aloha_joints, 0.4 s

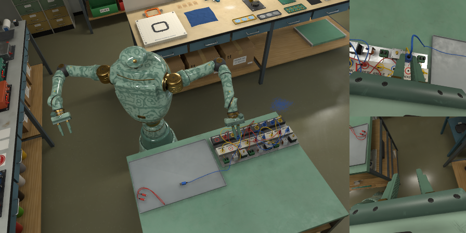R joints 86 92 -82 117 -93 53 -29, 459 -374 241, 57 41 -71, 58 -81 0, 40. L joints 87 134 -97 115 89 -43 27, 231 674 189, 58 32 -75, 49 -87 0, 14. Torso joints 391. Base. Camera 1285 707 1640, -60 -24 -77, -27 96 -9
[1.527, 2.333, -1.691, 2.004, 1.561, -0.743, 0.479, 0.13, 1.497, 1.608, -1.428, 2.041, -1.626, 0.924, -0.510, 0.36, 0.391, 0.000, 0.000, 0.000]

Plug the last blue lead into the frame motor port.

[1.524, 2.332, -1.689, 2.009, 1.554, -0.746, 0.490, 0.07, 1.496, 1.609, -1.429, 2.038, -1.622, 0.921, -0.514, 0.36, 0.391, -0.007, 0.006, 0.065]
